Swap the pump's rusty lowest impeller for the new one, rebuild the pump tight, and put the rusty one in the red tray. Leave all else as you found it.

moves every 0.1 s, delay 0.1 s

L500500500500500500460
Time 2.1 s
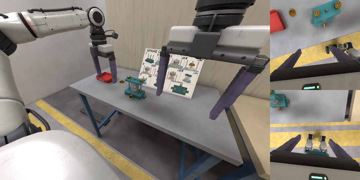C535 R533545296500600500578500437128e580505244 L460561363500600500578500437128e405506314

R504500494 L506499502500505500460
R510500484e515492485 L515496504500514500460
R518500471e524484471 L527492507500525500500
R524499460e530479457 L537489510500534500460
R527500455e531484453 L544488512501539500460
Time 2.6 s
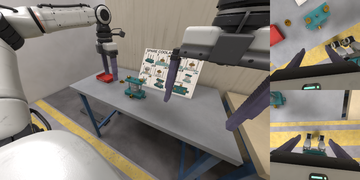C535 R539545287500600500578500437128e586501237 L469558366500600500557500418088e411502316

R527500454e531495457 L546488513501542500460
R523500460e526502466 L546488513500543499460
R518499471 L546488514500543499469
R510499483 L545488514501542499500
R504500493 L544489513501540499500
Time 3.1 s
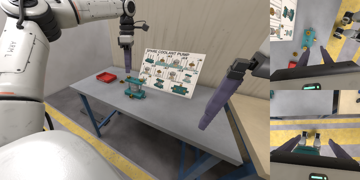C535 R551545266500600501577501437128e602499215 L496551374500600499474499403048e441497325

L536490511501534500500e542509508
L525493508501524500500e528518511
L514496505501514499500e514521512
L505499503501506499500e504513508
L501500501e501504504
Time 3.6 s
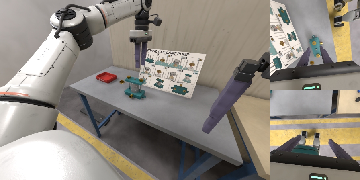C535 R551545266500600500578500437128e602499214 L508548377500600500438500421044e456504329

L500499500500500500500
L500500500
hold
hold
hold
L501508500
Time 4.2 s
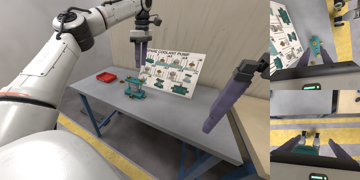C535 R551545266500600500578500437128e602499215 L509548377500600500438500421044e456505330

L502518499
L503529499e490505503
L503536499
L503537499
L502535500
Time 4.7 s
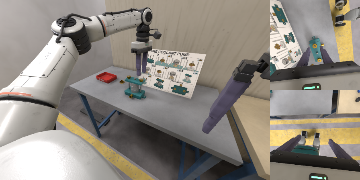C535 R551545266500600500578500437128e602499215 L510562377500600500438500421044e452507331

L501526500
L500516500500500500470
L500508499
L500503500
hold
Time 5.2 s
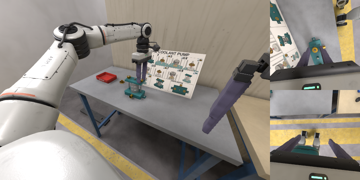C535 R551545266500600500578500437128e602499215 L510572377500600500438500421044e450512333

L500500500
hold
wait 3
L501500500500478500500
L501500500500455500500
L501500500500446500500
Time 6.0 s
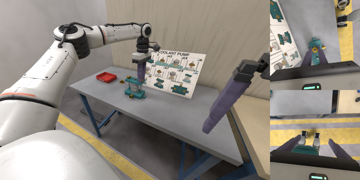C535 R551545266500600500578500437128e602499215 L510572377500600500449500414025e450511333

L500500500500446500500
L500500500500446500500
L501500500500445500500
L501500500500445500500
L501500500500446500500
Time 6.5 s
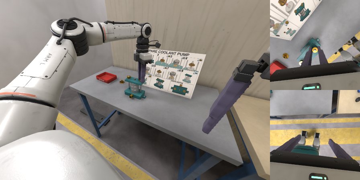C535 R551545266500600500578500437128e602499215 L510572377500600500547500412025e450508332

L500500500500446500500
L500500500500446500500e501497498
L500500500500446500500
L501500500500446500500
L501500500500446500500
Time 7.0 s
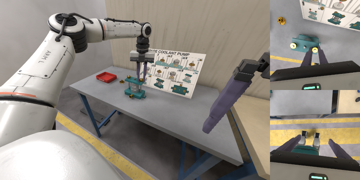C535 R551545266500600500578500437128e602499215 L510572377500600500600500494025e451505330

L500500500500446500500
L500500500500445500500e500500501
L500500500500445500500
L500500500500446500500e500501501
L500500500500446500500
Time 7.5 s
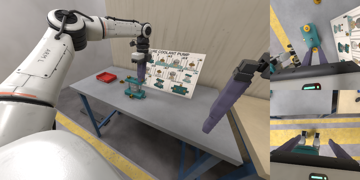C535 R551545266500600500578500437128e602499215 L510572377500600500548500588025e452504329

L500500500500446500500
L500500500500449500515e502497498
L500500500500465500510
L500500500500487500500
L500500500500518500500
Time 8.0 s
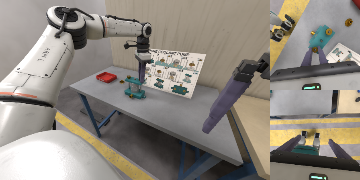C535 R551545266500600500578500437128e602499215 L510572377500600500470500595025e453502328

L500500500500543500500
L500500500500553500500
L500500500500555500500
L500501500500555500500
L500501500500555500500
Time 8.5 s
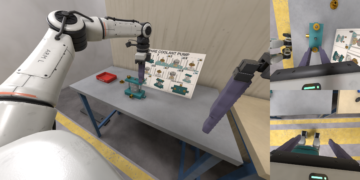C535 R551545266500600500578500437128e602499215 L510572377500600500539500592035e451505330

L500500500500554500500
L500500500500554500500
L500500500500555501500
L500500500500555501500
L500500500500555500500
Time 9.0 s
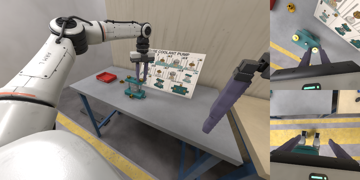C535 R551545266500600500578500437128e602499215 L510572377500600500599500513035e450508331

L500500500500555500500
L500500500500555500500
L500500500500554500500
L500500500500554500500
L500500500500555500500e499507503
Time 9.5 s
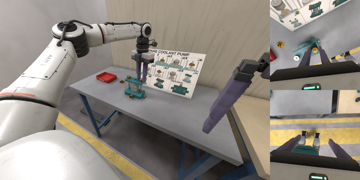C535 R551545266500600500578500437128e602499215 L510572377500600500562500421035e450510333

L500500500500555500500
L500501500501555500500e500499500
L500500500501555500500
L500499500500554500500
L500500500500554500500
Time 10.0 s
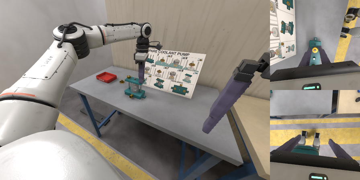C535 R551545266500600500578500437128e602499215 L510571377500600500454500411035e449512333

L500500500500555500500e500498499
L500500500500555500500
L500500500501555500500
L500501500501555500500e499500500
L500500500500554500500
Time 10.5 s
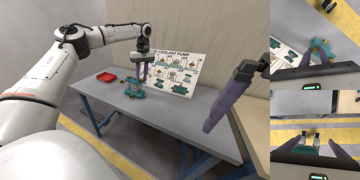C535 R551545266500600500578500437128e602499215 L510572377500600500401500484035e449512333

L500499500500554500500
L500500500500552500480
L500500500500535500500
L500500500500516500500
L500500500500505500500
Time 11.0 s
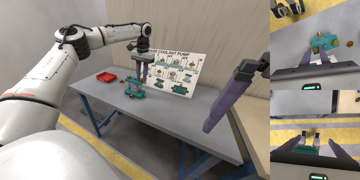C535 R551545266500600500578500437128e602499214 L510571377500600500427500568035e449513334

hold
hold
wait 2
L500500500500477500500
L500500500500454500500
L500500500500446500500
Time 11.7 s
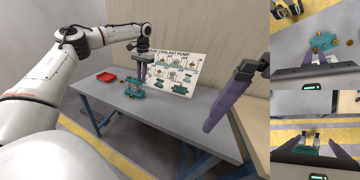C535 R551545266500600500578500437128e602499215 L510571377500600500421500561023e449513334

L500500500500446500500
L500500500500446500500
L501500500500445500500
L501500500500445500500
L501500500500445500500
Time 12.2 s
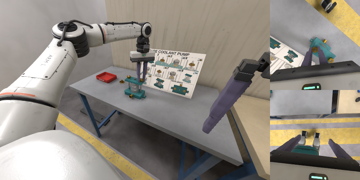C535 R551545266500600500578500437128e602499215 L510571377500600500411500454023e450509332

L500500500500445500500
L500500500500446500500
L501500500500446500500
L501500500500445500500
L501500500500445500500
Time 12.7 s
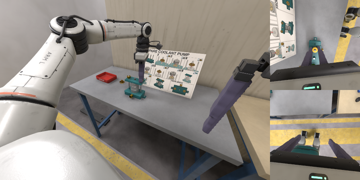C535 R551545266500600500578500437128e602499215 L510571377500600500494500400023e451506331

L501500500500445500500
L501500500500445500500
L501500500500446500500e500497498
L501500500500446500500
L501500500500445500500e500498499
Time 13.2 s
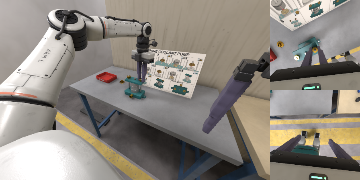C535 R551545266500600500578500437128e602499215 L510571377500600500576500435023e452504329

L501500500500445500500e499502501
L500500500500445500500
L500500500500445500500e500500500
L500500500500446500500e499502501
L501500500500446500500
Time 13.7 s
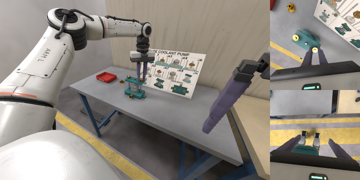C535 R551545266500600500578500437128e602499215 L510571377500600500591500542023e452504329

L501500500500445500500e500501501
L500500500500445500500
L500500500500445500500
L500500500500445500500
R500500500 L500500500500449500514e502497498
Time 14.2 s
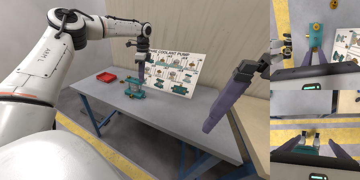C535 R551545266500600500578500437128e602499215 L510571377500600500520500598023e452503329

L500500500500466500511
hold
L500500500500517500500
L500500500500543500500
L500501500500553500500
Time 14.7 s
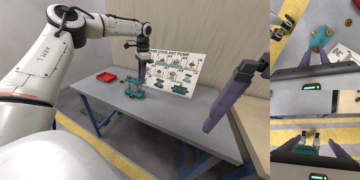C535 R551545266500600500578500437128e602499215 L510571377500600500481500598034e453502328

L500501500500555500500
L500500500500555500500
L500500500500555500500
L500500500500555500500
L500500500500554501500
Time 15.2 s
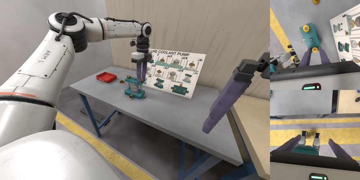C535 R551545266500600500578500437128e602499215 L510571377500600500574500567034e451505330

L500500500500554501500
L500500500500555500500
L500500500500555500500
L500500500500555500500
L500500500500555500500
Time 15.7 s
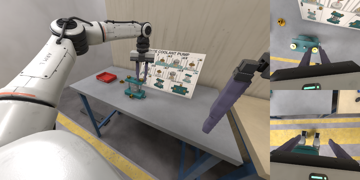C535 R551545266500600500578500437128e602499215 L510571377500600500596500471034e450508332

L499500500500554500500
L500500500500554500500e499508504
L500500500500555500500
L500500500500555500500
L500500500500555500500e500499499
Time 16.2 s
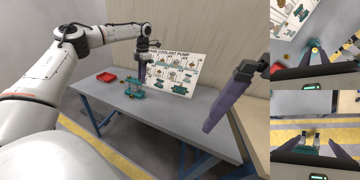C535 R551545266500600500578500437128e602499215 L510571377500600500524500403034e449512333

L500500500500555500500
L500500500501555500500
L500501500501554500500
L500500500500554500500e501498499
L500500500500555500500
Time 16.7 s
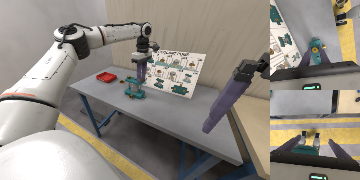C535 R551545266500600500578500437128e602499215 L510572377500600500429500430034e449512333

L501499500500555500500
L500500500500555500500
L500500500500555500500e500497499
L500500500500554500500
L500500500500551500480
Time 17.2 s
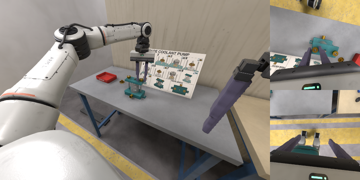C535 R551545266500600500578500437128e602499215 L510571377500600500407500536034e450512333

L500501500500535500500
L500500501500516500500
L500499500500505500500
hold
hold
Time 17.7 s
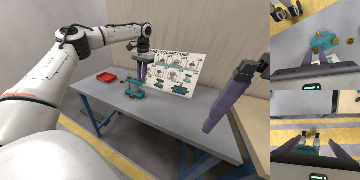C535 R551545266500600500578500437128e602499215 L510572377500600500431500572025e450513334

hold
hold
L500500500500477499500
L500500500500454499500
L500500500500446500500
L500500500500446500500
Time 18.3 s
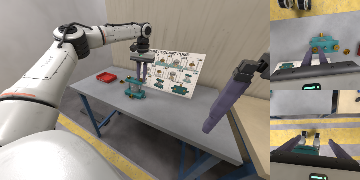C535 R551545266500600500578500437128e602499215 L510572377500600500406500535025e449512333

L500500500500445500500
L500500500500445500500
L501500500500445500500
L501500500500445500500
L501500500500445500500
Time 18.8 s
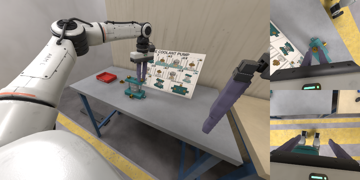C535 R551545266500600500578500437128e602499215 L510572377500600500422500438025e450509332

L501500500500445500500
L501500500500445500500
L501500500500446500500
L501500500500446500500
L501500500500445500500
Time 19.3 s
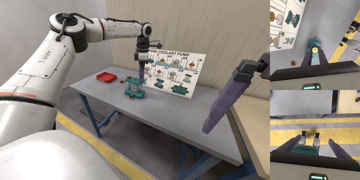C535 R551545266500600500578500437128e602499215 L510571377500600500514500401025e452505330

L501500500500445500500
L501500500500445500500e501499499
L501500500500445500500
L501500500500445500500e499501500
L501500500500445500500e499502501
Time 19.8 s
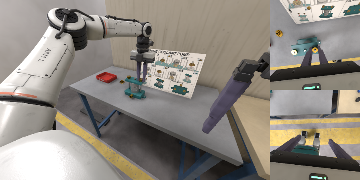C535 R551545266500600500578500437128e602499215 L510571377500600500592500462025e453503329

L501500500500445500500
L501500500500445500500e499502501
L500500500500446500500
L500500500500446500500e499501500
L500500500500445500500e499501501
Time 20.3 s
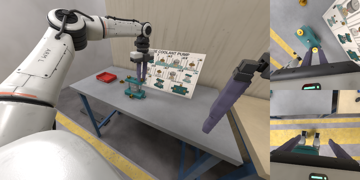C535 R551545266500600500578500437128e602499215 L510571377500600500580500560025e452504329

L500500500500445500500
L500500500500445500500e500500500
L500499500500445500500
L500499500500448500515
L500500500500465500509
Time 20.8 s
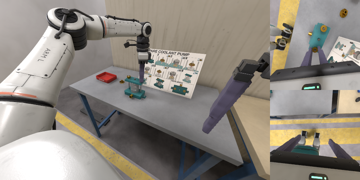C535 R551545266500600500578500437128e602499214 L510571377500600500490500599025e452503329

L500500500500488500500
L500500500500518500500
L500500500500542500500
L500500500500553500500
L500500500500555500500
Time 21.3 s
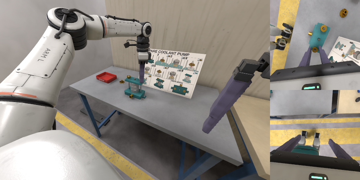C535 R551545266500600500578500437128e602499215 L510571377500600500520500598034e452504329

L500500500500555500500
L500500500500555500500e497509505
L500500500500554500500
L500501500500554500500
L500500500500555500500
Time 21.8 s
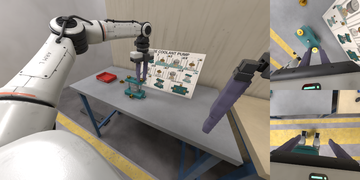C535 R551545266500600500578500437128e602499215 L510571377500600500590500543034e451507331

L500500500500555500500
L500500500500555500500
L500500500500555500500
L500500500501554500500
L500500500501554500500
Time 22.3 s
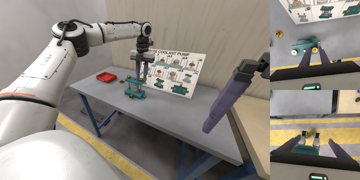C535 R551545266500600500578500437128e602499215 L510571377500600500583499443034e450510332

L500500500500555501500
L500500500500555501500
L500500500500555500500
L499500500500555500500
L500500500500555500500
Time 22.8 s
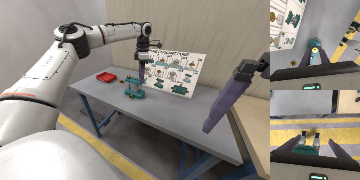C535 R551545266500600500578500437128e602499215 L510571377500600500493500400034e450512333

L500500500500554500500
L500500500500554500500e500495498
L500500500500555500500
L501499500500555499500
L500501500500555500500
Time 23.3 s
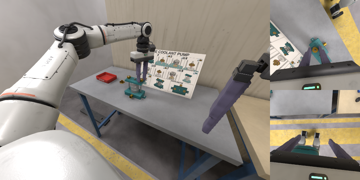C535 R551545266500600500578500437128e602499215 L510571377500600500407500464034e450512333

L499501500500555500500e500498499
L500500500500555500500
L501499500500554499500
L500500500500551500480
L499500501500535500500
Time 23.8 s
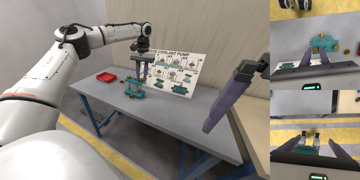C535 R551545266500600500578500437128e602499215 L510571377500600500415500553034e450512333

L500500500500516500500
L500500500500505500500
hold
hold
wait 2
L500500500500477500500
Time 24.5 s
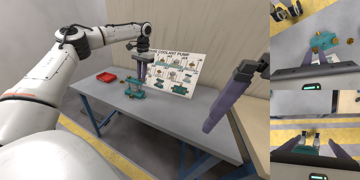C535 R551545266500600500578500437128e602499215 L510571377500600500430500572024e450513334

L500500500500454500500
L500500500500446500500
L500500500500445500500
L500500500500445500500
L500500500500445500500
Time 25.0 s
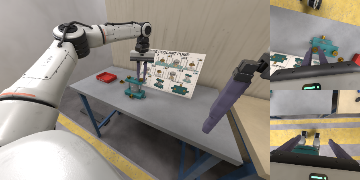C535 R551545266500600500578500437128e602499215 L510571377500600500400500505024e450511333

L501500500500445500500
L501500500500445500500
L501500500500446500500
L501500500500446500500
L501500500500445500500
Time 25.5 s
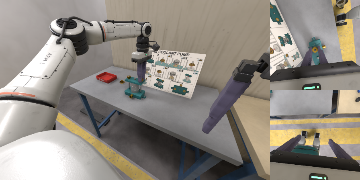C535 R551545266500600500578500437128e602499215 L510571377500600500445500416024e450508331

L501500500500445500500
L501500500500445500500
L501500500500445500500
L501500500500445500500
L501500500500445500500
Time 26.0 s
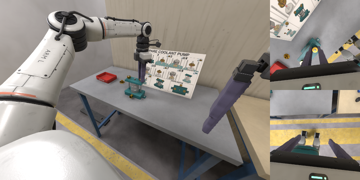C535 R551545266500600500578500437128e602499215 L510571377500600500544500410024e452504330

L501500500500446500500e500502501
L501500500500446500500
L501500500500445500500e500501500
L501500500500445500500e499502501
L500500500500445499500
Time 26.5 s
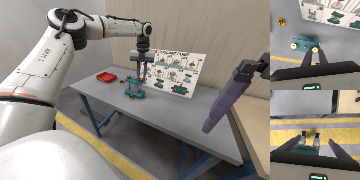C535 R551545266500600500578500437128e602499215 L510571377500600500600501492024e452503329

L500500500500445499500e499501501
L500500500500445500500
L501500500500445500500e501499499
L500500500500445500500e499502501
L500500500500445499500
